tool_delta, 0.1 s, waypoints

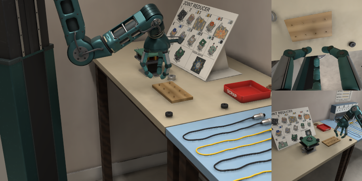R 66 528 1458, 1 100 1, -30 1 -95, 35, tips 0 -25 152, 22 13 153, -22 13 152. Base. Camera 1477, -1 38 93, 100 3 0

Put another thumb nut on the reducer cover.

R534568515499500503499t500499500i500500500m500500499 B500500499
